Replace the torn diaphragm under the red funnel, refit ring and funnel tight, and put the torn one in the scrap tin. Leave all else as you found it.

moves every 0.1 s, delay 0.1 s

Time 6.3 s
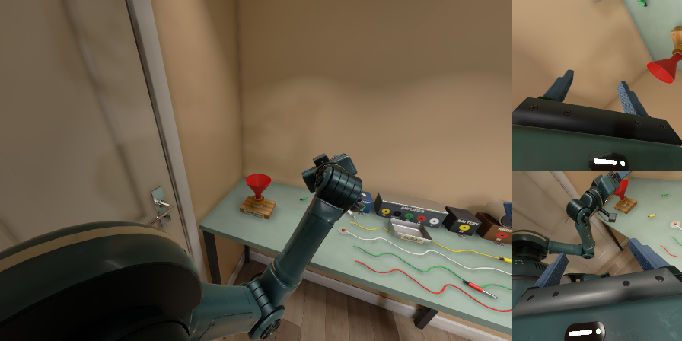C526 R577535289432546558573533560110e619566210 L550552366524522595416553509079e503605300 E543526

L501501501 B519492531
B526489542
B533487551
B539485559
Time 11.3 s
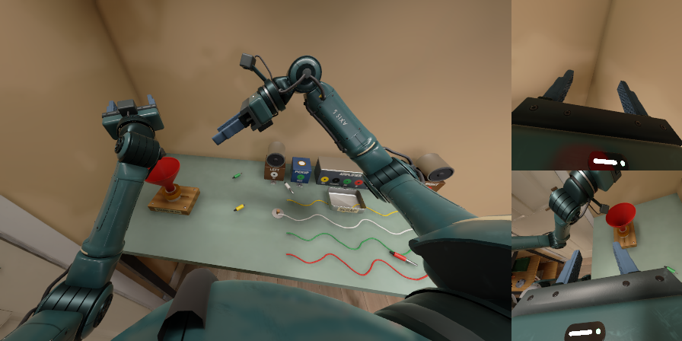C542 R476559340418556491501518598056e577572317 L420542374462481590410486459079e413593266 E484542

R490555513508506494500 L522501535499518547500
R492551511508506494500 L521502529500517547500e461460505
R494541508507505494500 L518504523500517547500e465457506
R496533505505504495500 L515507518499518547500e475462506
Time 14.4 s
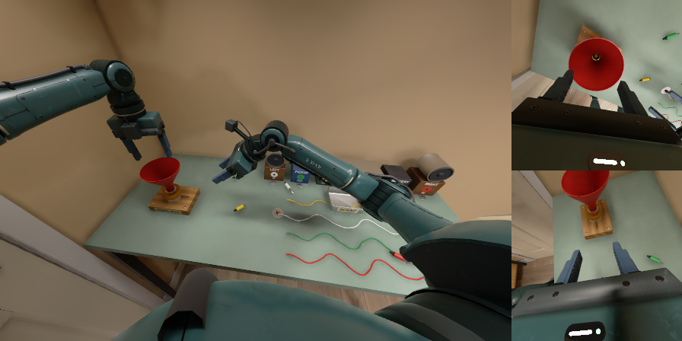C542 R471591346427567511515500599056e576580312 L424579353500600500599500511079e400529282 E484542

Re488518492
Re482523489
Re480524487
Re478523486
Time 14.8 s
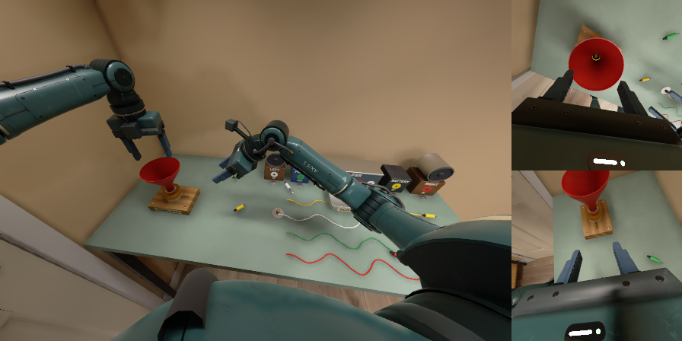C542 R471590346427567511514500599056e570589308 L424579353500600500599500511079e400529282 E484542

R500500501e477521486
Re484513491
hold
R501500500
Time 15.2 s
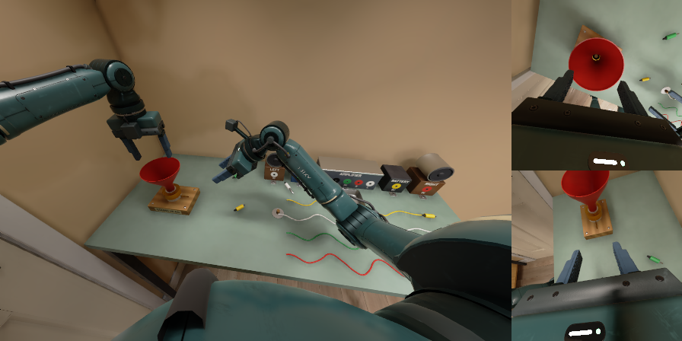C542 R471591346427567511514500599056e564594304 L424579353500600500599500511079e400529282 E484542

hold
hold
L500503500499502500500
L500507500499505500500
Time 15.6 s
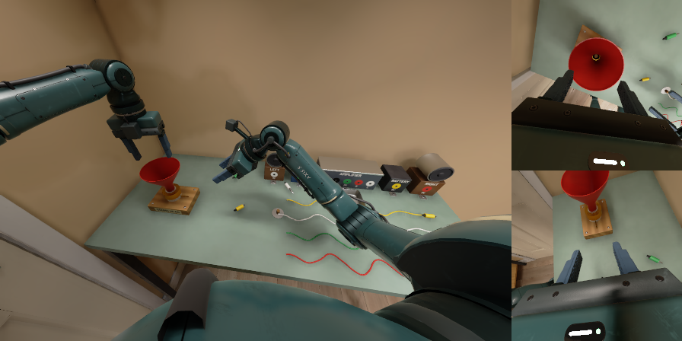C542 R472591346427567511514500599056e564594304 L424579353500600500599500511079e400529282 E484542

L499513501500508500500
L498516502501510500500
L499519502500509500500e500507500
L500520501500508500500e500505500
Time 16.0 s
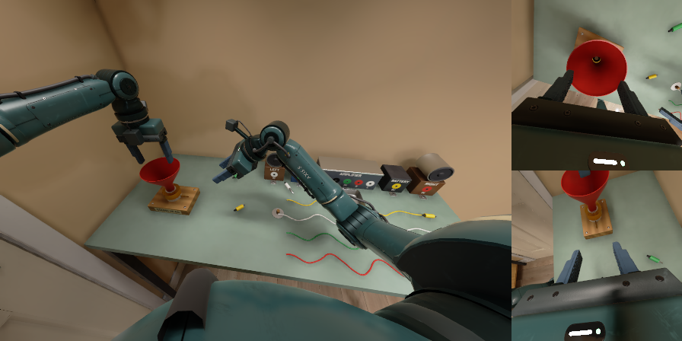C542 R472591346427567511514500599056e564594304 L424586354500600500600500498079e401532282 E484542

L500517501500505500500e501506502
L499513500
L500509500
L500505500
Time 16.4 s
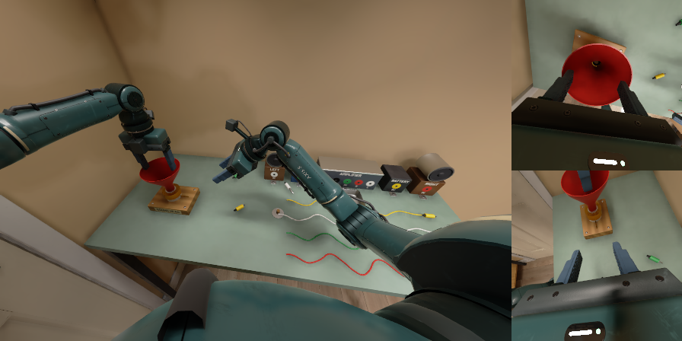C542 R472591346427567511514500599056e564594304 L423591354500600500600500493079e401534282 E484542

L500502500
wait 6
L500499500
hold
hold
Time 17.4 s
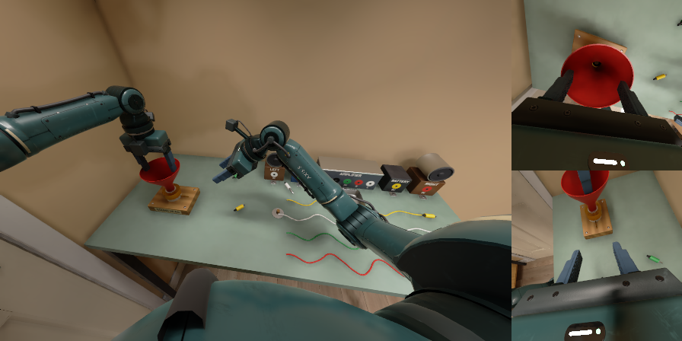C542 R472590346427567511514500599056e564594304 L423592354500600500600500493079e400534282 E484542

hold
L499500500500500500517
L500500500500499500500
L500500500500498500500
L499500501500496500500
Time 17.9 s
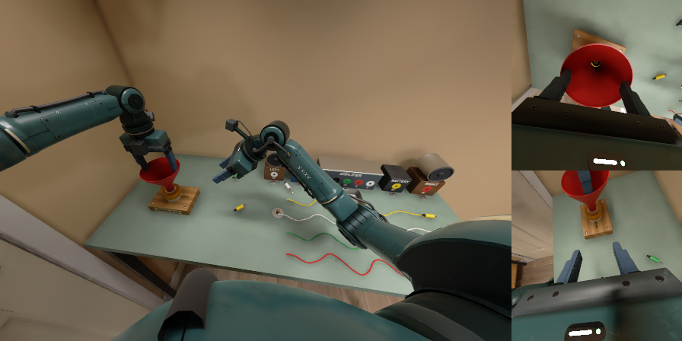C542 R472590346427567511514500599056e564594304 L424592354500600500600500494088e400534282 E484542

L499500501500494500500
L499500501500491500500
L499500500500489500500
L499500500500488500500
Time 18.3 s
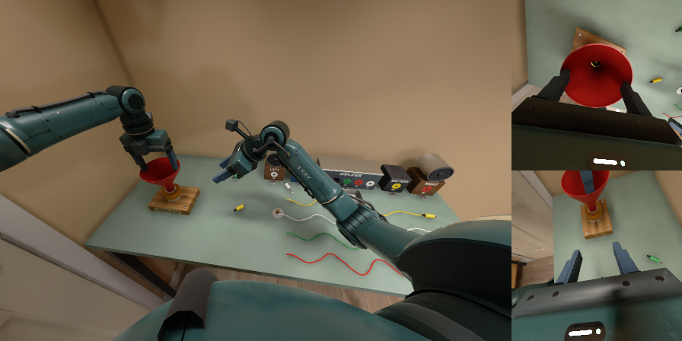C542 R472590346427567511514500599056e564594305 L424592354500600500600500502089e400534283 E484542

L499500500500491500500
hold
hold
hold
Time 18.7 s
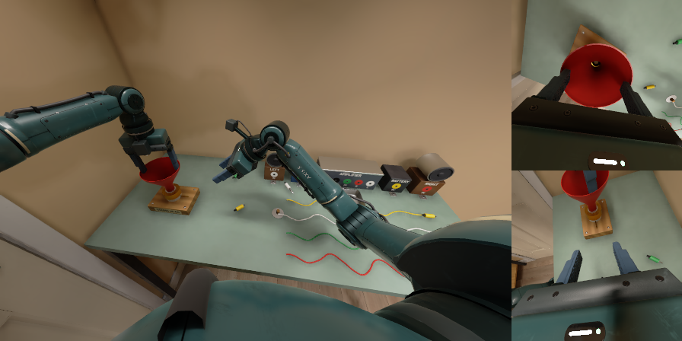C542 R472590346427567511514500599056e564594304 L424592354500600500599500514089e400535282 E484542

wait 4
L499500501500491501500
L499500501499481501500
L499500500499470501500
L499500500499461501500e501495501
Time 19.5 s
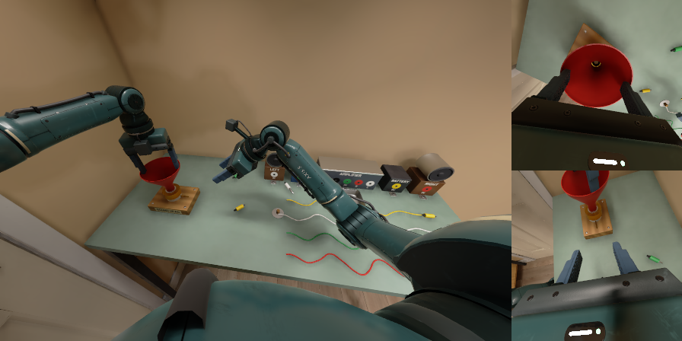C542 R472590346427567511514500599056e564594305 L424592354501600500595499531090e400535282 E484542

L499500500499453502500
L499500500498447502500
L499500500498444502500
L499500500497443502500e504495502
